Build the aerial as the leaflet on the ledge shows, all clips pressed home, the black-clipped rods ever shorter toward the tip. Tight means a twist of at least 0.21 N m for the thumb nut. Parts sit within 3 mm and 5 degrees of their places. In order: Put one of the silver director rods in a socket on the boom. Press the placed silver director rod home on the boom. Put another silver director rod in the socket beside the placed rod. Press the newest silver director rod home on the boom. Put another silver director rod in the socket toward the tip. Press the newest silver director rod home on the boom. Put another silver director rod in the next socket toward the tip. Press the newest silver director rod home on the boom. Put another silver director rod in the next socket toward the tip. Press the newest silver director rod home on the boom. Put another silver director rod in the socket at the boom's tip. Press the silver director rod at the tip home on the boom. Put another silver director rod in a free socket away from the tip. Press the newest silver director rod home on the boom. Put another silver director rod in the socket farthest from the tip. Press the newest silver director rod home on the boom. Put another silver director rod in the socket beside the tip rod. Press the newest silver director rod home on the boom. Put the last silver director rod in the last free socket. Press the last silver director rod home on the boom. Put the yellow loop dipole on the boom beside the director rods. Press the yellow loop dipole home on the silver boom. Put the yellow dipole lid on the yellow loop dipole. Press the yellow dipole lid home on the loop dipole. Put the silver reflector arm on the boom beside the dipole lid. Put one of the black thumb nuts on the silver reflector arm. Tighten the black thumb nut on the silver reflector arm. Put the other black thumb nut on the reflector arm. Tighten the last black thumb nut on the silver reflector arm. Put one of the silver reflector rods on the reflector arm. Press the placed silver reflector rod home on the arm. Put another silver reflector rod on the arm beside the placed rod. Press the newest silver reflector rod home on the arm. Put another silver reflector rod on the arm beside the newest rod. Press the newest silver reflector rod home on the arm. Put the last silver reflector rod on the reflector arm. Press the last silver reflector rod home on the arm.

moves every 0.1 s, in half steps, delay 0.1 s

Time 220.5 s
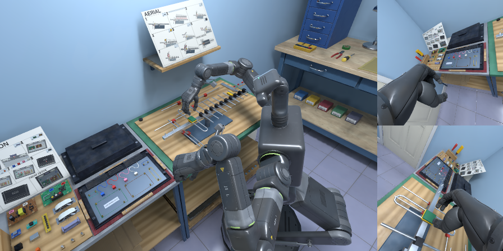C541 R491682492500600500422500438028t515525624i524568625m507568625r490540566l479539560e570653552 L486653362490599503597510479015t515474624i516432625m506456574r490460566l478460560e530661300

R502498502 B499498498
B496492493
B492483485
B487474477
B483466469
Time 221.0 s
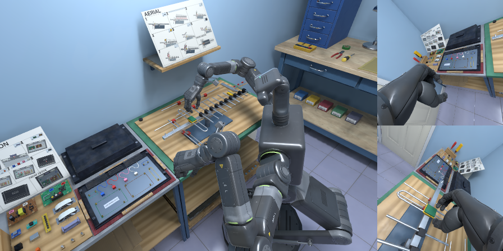C541 R496682498500600500420500440028t515525624i524568625m507568625r490540566l479539560e576653555 L487654368490599504597510477015t515474624i516432625m506456574r490460566l478460560e530660304

B479458462
B476452456
B472447451
B470443447
B468440445
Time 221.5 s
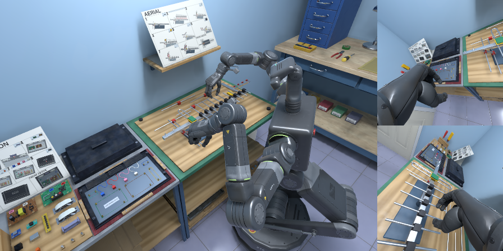C541 R530682532500600500412500453028t515525624i524568625m507568625r490540566l479539560e614653575 L501653406491599504592510462015t515474624i516432625m506456574r490460566l478460560e533660333

B467438442
B466437442
B467439443
B468440445
B471444448
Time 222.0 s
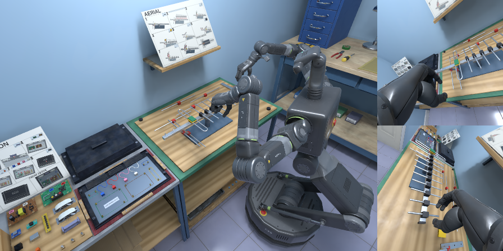C541 R583682569500600500404500473028t515525624i524568625m507568625r490540566l479539560e673653592 L528653451492599506582510444015t515474624i516432625m506456574r490460566l478460560e544661373

B473448452
B476454457
B480461463
B484468470
B488476478
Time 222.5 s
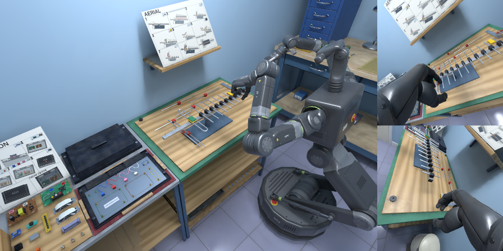C541 R627682588499600500401499488028t515525624i524568625m507568625r490540566l479539560e722653597 L554653481493599507572510431015t515474624i516432625m506456574r490460566l478460560e558661403

B492485487
B497494494
hold
hold
hold
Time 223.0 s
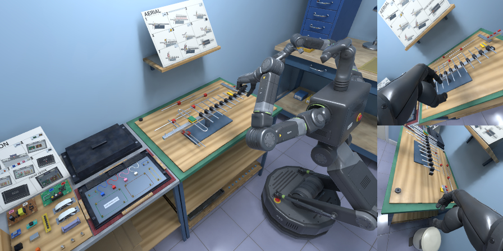C541 R636682591500600500400500492028t515525624i524568625m507568625r490540566l479539560e736653597 L560653486493599508570510429015t515474624i516432625m506456574r490460566l478460560e562661410

hold
hold
Lt500502501i499498501m500500501
Lt500509502i500488502m499499512
Lt500522502i503476502m499488533
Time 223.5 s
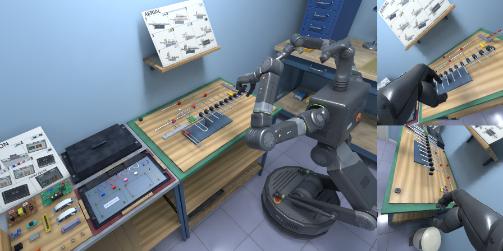C541 R636682591500600500400500492028t515525624i524568625m507568625r490540566l479539560e736653597 L560653487493599508569510429017t515476625i515430626m506457575r490460566l478460560e562661410

Lt500531499i507470499m498459546
Lt500528497i506477497m500446536
Li505487497m501455516
Lm502474501
hold
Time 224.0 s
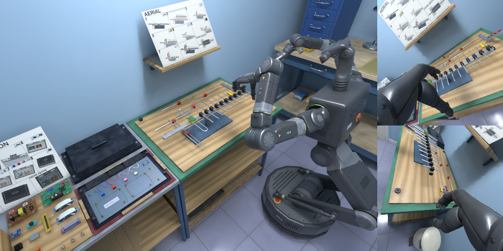C541 R636682591500600500400500492028t515525624i524568625m507568625r490540566l479539560e736653597 L560653487493599508569510429096t515511623i523395625m505401627r490460566l478460560e562661410

hold
hold
hold
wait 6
R506482500500502500500 L502494512t500491502i500503501m500504501
R512466500500506500500 L501492528500502500500t500486502i500509501m500509501
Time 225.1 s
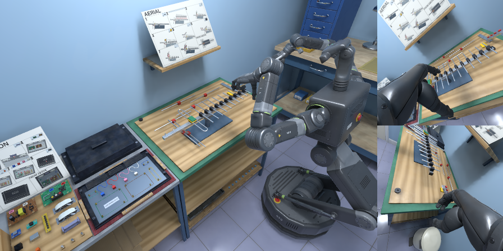C541 R636682591500600500400500492028t515525624i524568625m507568625r490540566l479539560e736653597 L560653487493599508570510429096t515512623i523395625m506394625r490460566l478460560e562661410

R522464501500516502500 L500502548500504500500t500484501i500512500m500512500
R534472503500524502500 L500518562500504500500t500488500i500510499m500511499
R548480504500530502500 L501532578498506500500t500496500i500509500m500511500
R558482504500536502500 L499540588498506500500t500495500i500505500m500505500
R570480505500538502500 L498544594500506500500i500505500m500505500
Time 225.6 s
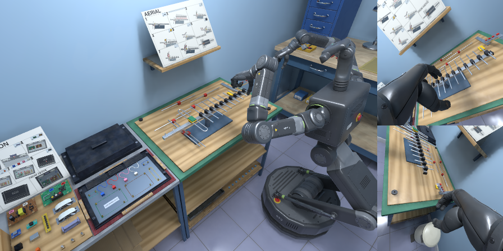C541 R643675592499600500400499508028t515525624i524568625m507568625r490540566l479539560e742651595 L559657500494600507567509427069t515494624i523411625m506410625r490460566l478460560e559657418

R578470505500538504500 L498544596500506500500t500498500i500499500m500501500
R588460505502538504500e571502467 L500544598500506498500t500494500i500502500m500504500r500500499l501500499e484488563
R596450506502540504500 L500542602500506498500t500499500i500501500m500501500r499500500l501500500e487488569
R600450510502540504500 L498538604500506500500t500495500i500504500m500503500r500500499l500500499e489490580
R601454512502538504500 L496534604500504500500t500502500i500501500m500501500r500500501l500501500e493490586
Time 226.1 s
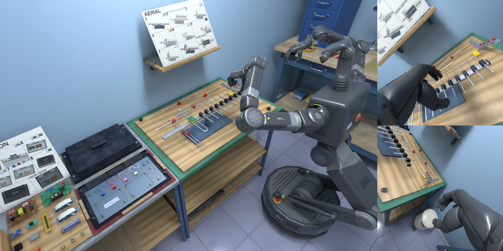C541 R664667594495600502410495543028t515525624i524568625m507568625r490540566l479539560e760652588 L558669526496600506563507423058t515488624i523415625m506415625r490460565l479460559e555654435

R597460512502538502500 L496530604500504500500e497492588
R592460511502538502500 L496528604498504498500e501496590
R586464509502536502500 L498528604498504498500e506498594
R578468505502532500500 L498530604500504500500e512502594
R566472504500528500500 L498532604500504500500e518502593
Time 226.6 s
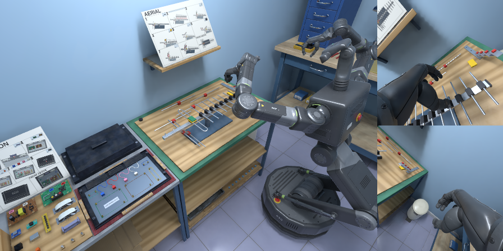C541 R688657598493600506430491571028t515525624i524568625m507568625r490540566l479539560e772657580 L557678554498600503560504420059t515490624i523416625m506416625r490460566l479461559e554652459

R554478502500524500500 L498538600498504498500
R540490500502518498500 L502544596498504498500
R528498497502512498500 L507554592500506500500
R516500497500506500500 L513564584500506500500
R506498496500502500500 L519572575500506500500
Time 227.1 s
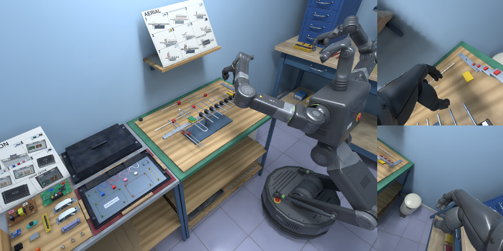C541 R702653599494599508445490583028t515525624i524568625m507568625r490540566l479539560e776660577 L557690581499600501556501417059t515490624i523416625m506416625r490460566l479461559e560656482

L522574563500504500500
R498496496 L524576553500504500500e526534549
L522568541500504500500e523528539
L519560531
L515548521502502500500
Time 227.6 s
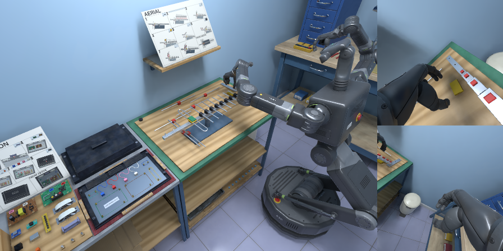C541 R703653599494599508446490584028t515525624i524568625m507568625r490540566l479539560e776660577 L563709598500600500552500415059t515490624i523416625m506416625r490460566l479461559e567665498

L511540514
L504528506
L504520502
L502508500500500500500
hold
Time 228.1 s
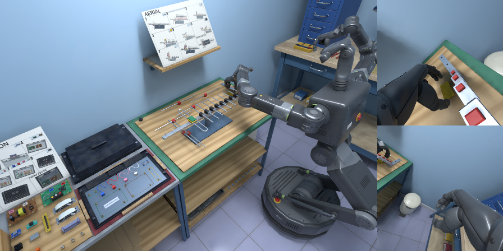C541 R703653599494599508446490584028t515525624i524568625m507568625r490540566l479539560e776660577 L565720602500600500551500414059t515490624i523416625m506416625r490460566l479461559e569670501

hold
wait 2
L498496496
R498496494 L496496494
R496496494 L496496494
hold
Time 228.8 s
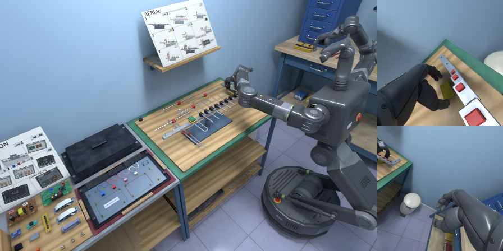C541 R702653599494599508446490584028t515525624i524568625m507568625r490540566l479539560e776660577 L565720602500600500551500414059t515490624i523416625m506416625r490460566l479461559e569670501

hold
L500498498
hold
L500502498
L498512498
L498520498
L498522498
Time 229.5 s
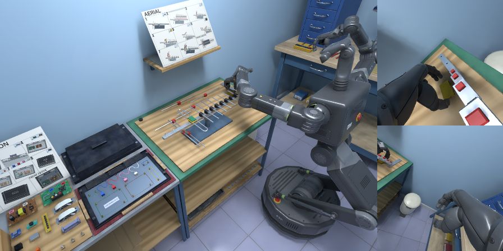C541 R702653599494599508446490584028t515525624i524568625m507568625r490540566l479539560e776660578 L565722602500600500551500414059t515490624i523416625m506416625r490460566l479461559e569671501

L500518498
L500516498
L500514498t500495500i500505500m500505500
L500510496
L500504496i500505500m500505500
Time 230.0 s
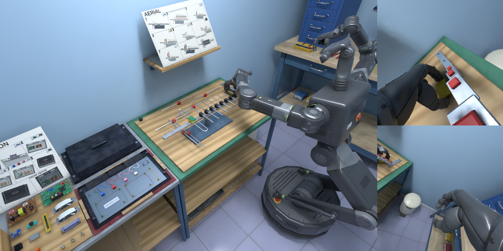C541 R702653599494599508446490584028t515525624i524568625m507568625r490540566l479539560e776660578 L565727602500600500551500414054t515488625i523419626m506419625r490460566l479461559e569674501

L500500498t500496500i500505500m500505500
L500500498t500496500i500505500m500505500
Lt500496500i500505500m500505500
Lt501500500i500501500m500501500
Lt501495499i500502499m500502499r500500499
Lt501490499i500504499m500503499r500500497l501499498
L498498496
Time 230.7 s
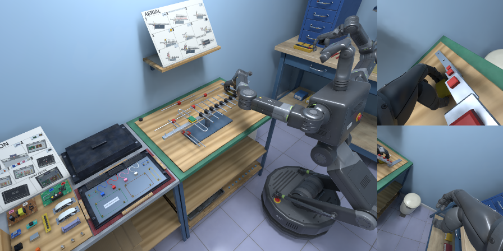C541 R702653599494599508446490584028t515525624i524568625m507568625r490540566l479539560e776660578 L565727602500600500551500414046t515485624i523424625m506425625r490460566l479461559e569675501

L498492498m500504499r500500497l501500497
L496484496i500504500r500500497l500500497
L496474494t500491499i500505500r500500497e498482496
L487464486r500500497l500500498
L481458481r500500497l500499498
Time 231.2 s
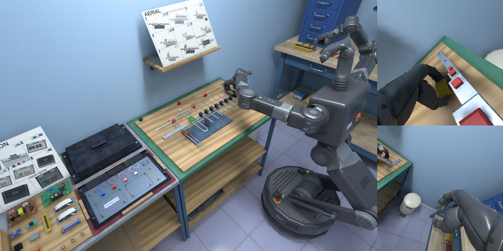C541 R702653599494599508446490584028t515525624i524568625m507568625r490540566l479539560e776660578 L564725601500600500551500414044t515484624i524425626m506425625r490460561l479461555e569673501

L471456473500498498500
L461454465r500499498l500499498
L450450456500496500500
L442450446500496500500
L434450438500496500500r500499499l500499499e472474447
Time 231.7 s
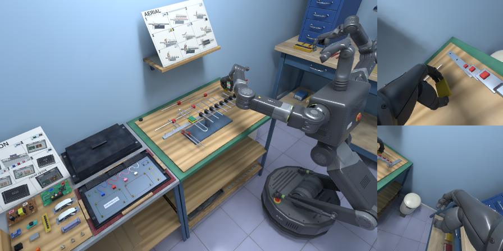C541 R702653599494599508446490584028t515525624i524568625m507568625r490540566l479539560e776660578 L556714594500600500553500415044t515484624i524425626m506425625r490459558l478459552e564668494

L427448435500496500500
L425448431500496500500
L429450429500496500500t501491499r499499499
L431448425500494500500
L435448420500494500500
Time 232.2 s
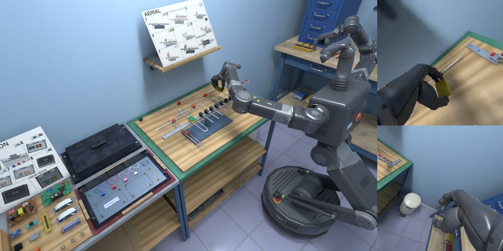C541 R702653599494599508446490584028t515525624i524568625m507568625r490540566l479539560e776660577 L537701577500600500556500417044t515484624i524425626m506425625r490458557l478458551e557663478

L437452414e484484437
L441456410500496500500e487482428
L444462408500496500500
L448470404500496500500
L450482402500496498500
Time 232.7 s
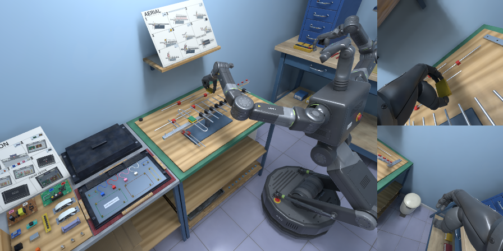C541 R702653599494599508446490584028t515525624i524568625m507568625r490540566l479539560e776660577 L521689555500600501559501420044t515484624i524425626m506425625r490458556l478458551e553659460

L450484400
L450488398500498500500
L452490398
L452492398
L450494398498498500500e508506440
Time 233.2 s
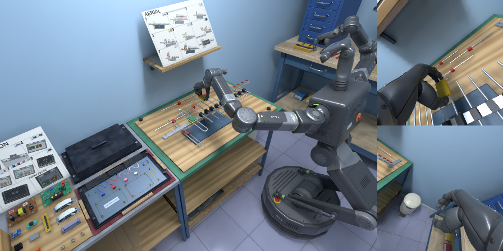C541 R702653599494599508446490584028t515525624i524568625m507568625r490540566l479539560e776660577 L508686529500600501561501421044t515484624i524425626m506425625r490458556l478458551e552662441

L452496400e510502444
L454496406
L457498414
L465502427
L472508439500500500500
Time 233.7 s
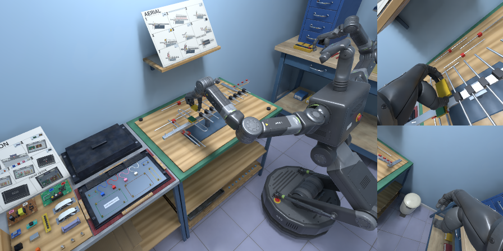C541 R702653599494599508446490584028t515525624i524568625m507568625r490540566l479539560e776660578 L496685503500600500562500421044t515484624i524425626m506425625r490458556l478458551e555664427

L476512453
L485514469
L493512482
L498508494
L500504500
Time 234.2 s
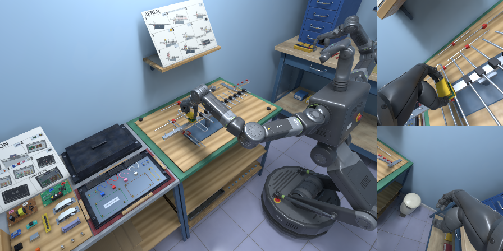C541 R702653598494599508446490584028t515525624i524568625m507568625r490540566l479539560e776660578 L490689492500600500562500421044t515484624i524425626m506425625r490458556l478458551e556667422

L502502500
hold
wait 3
L502496500
L504496502
hold
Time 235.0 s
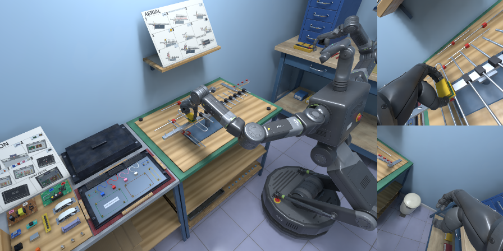C541 R702653598494599508446490584028t515525624i524568625m507568625r490540566l479539560e776660578 L490690492500600500562500421044t515484624i524425626m506425625r490458556l478458551e556667421

hold
hold
L504500500502500500500
L506504500502500498500
L506506500502500498500
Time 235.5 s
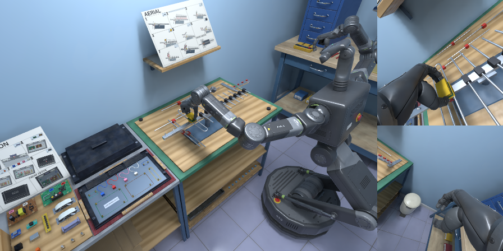C541 R702653599494599508446490584028t515525624i524568625m507568625r490540566l479539560e776660578 L491690492501600501562500422044t515484624i524425626m506425625r490458556l478458551e556667421

L504508500
L502508500
L502506500
L502504500
L502504500
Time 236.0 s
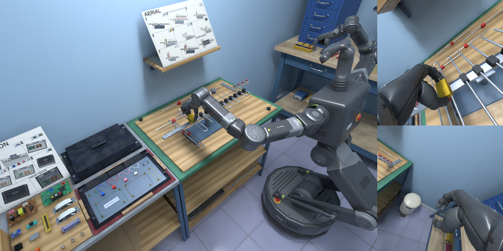C541 R702653598494599508446490584028t515525624i524568625m507568625r490540566l479539560e776660578 L491692492501600502562500421044t515484624i524425626m506425625r490458556l478458551e557668420

L502504500
hold
Li499505499m500504500r500499499
L500500498
hold
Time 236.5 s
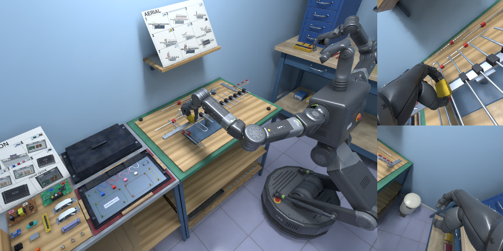C541 R702653598494599508446490584028t515525624i524568625m507568625r490540566l479539560e776660578 L491693492501600501562500422044t514484624i524425626m506425625r490457556l478458551e557668420

hold
L502498500t502493499i499504499m500503499
Lt501498500i500501500m500501500
Lt500501500i500499500m500499500
L502494500t500501500i500499500m500498500
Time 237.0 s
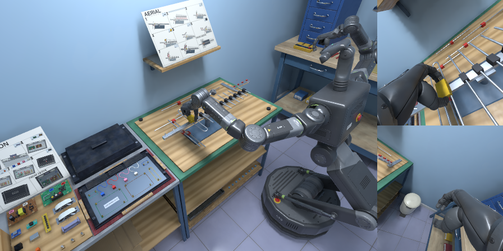C541 R702653598494599508446490584028t515525624i524568625m507568625r490540566l479539560e776660578 L491693492501600502562500421046t515485624i523424625m507424626r490457556l478458551e557669420

L502488500t500502500i500498500m500498500
L502482500t500501500i500499500m500499500
L504478500498500502500t500503500i500497500m500497500
L504478500t500502500i500496500m500496500r500501502l500500502
L502486500498500502500r500502506l500501504
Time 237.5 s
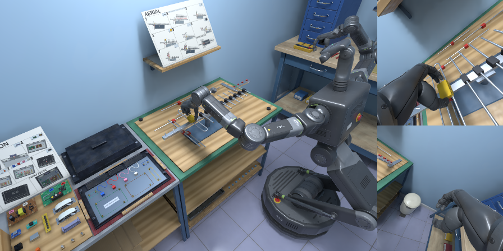C541 R702653598494599508446490584028t515525624i524568625m507568625r490540566l479539560e776660578 L491690492501600501562500421051t514487624i523421625m507421626r490457556l478458551e557668420

Lr500501504l501503504
Ll501502505
Lt501496500i500503500m500504500r500501506l501501505
Lt501491500i500508500m500509500
Lt500488500i500512500m500513500
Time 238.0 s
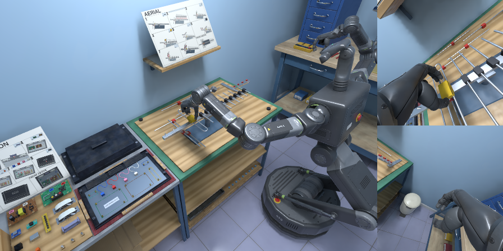C541 R702653598494599508446490584028t515525624i524568625m507568625r490540566l479539560e776660578 L491689492500600500562500422050t515486625i523421625m507421626r490460564l479461559e556667421

Lt500489500i500512500m500513500
Lt500489500i500511500m500506500
Lt500496500i500506500m500506499
Lt500496500i500503500
Lt500498499i500502499
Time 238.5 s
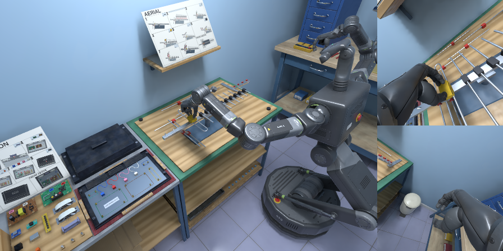C541 R702653598494599508446490584028t515525624i524568625m507568625r490540566l479539560e776660578 L491689492500600500562500422020t515472625i523437626m507436625r490460566l479461560e556667421

Lt501493498i500504499m500504499r500500498l500500498
Lt500499500i500501500m499500500r500500499l501500500
Lt500497500i500501500m500501500l500500499
L502502500t499501501i500498501m500498501r500500501l500500501
L502506500
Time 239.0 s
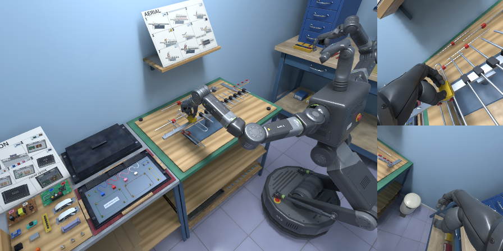C541 R702653598494599508446490584028t515525624i524568625m507568625r490540566l479539560e776660578 L491689492500600500562500422013t515467624i524439625m506439625r490460565l479461559e556667421

L502512500i500499500m500499500
L502514500t500501500
L500518500
L500526498
L498532496
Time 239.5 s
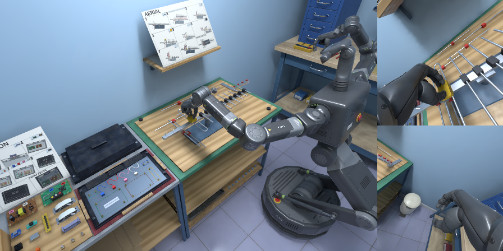C541 R702653598494599508446490584028t515525624i524568625m507568625r490540566l479539560e776660578 L491691492499600501562501422015t514468624i523438625m506438625r490460566l478461560e557668420

L498536494
L498536500t502502501
L498536506
L492536506t502498500i500503499m500502499r500500499l501500499
L488536502t503493499i500504499m500504499r500500497l501500497
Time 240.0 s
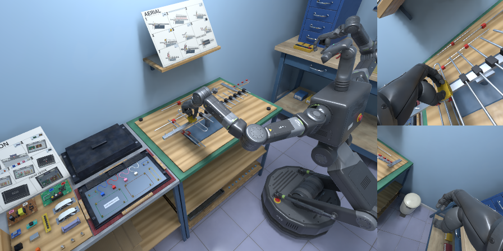C541 R703653598494599508446490584028t515525624i524568625m507568625r490540566l479539560e776660578 L492691492499600502562502422015t513467623i523438625m506438625r490460566l478461560e557668420

L486536501t503490498i499504499m500505499
Lm500503499r500500497l501500497
Lt501501501i501497501m500496501r500500502l500500502
Lr500500502l500500502
L492534502t500501501r500500502
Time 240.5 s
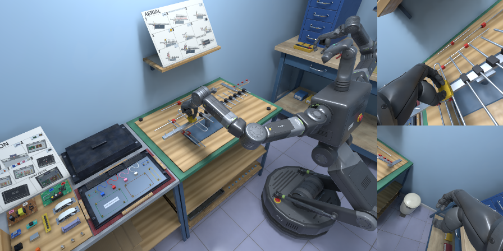C541 R703653598494599508446490584028t515525624i524568625m507568625r490540566l479539560e776660578 L491691492500600501562501421014t515469624i523440625m506440624r490460564l479461558e556668421

L498524498r500500502l500500501
L502510496i500498501l500500501
L502492496e505490486
L504474498t501503501i500495500m500497500e504486496
L510450498t501506500i500493499m500494500
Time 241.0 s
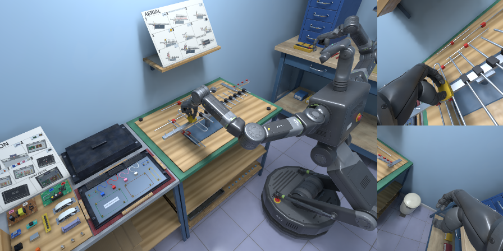C541 R702653599494599508446490584028t515525624i524568625m507568625r490540566l479539560e776660578 L491690492500600500562499422017t515469625i524437626m506437625r490460566l479461559e556667421

L522438495i500495500
R504500500 L544436490
L565438486t500501500
L579436479
L583434477500498500500
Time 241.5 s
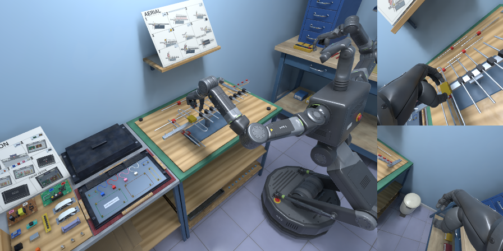C541 R702653598494599508446490584028t515525624i524568625m507568625r490540566l479539560e776660577 L501675490500600500562501422028t515475624i524431626m506432625r490460566l479461559e558665419

L581430477
L579430479500500498500
L577438475500502498500
L573452471
L567466469
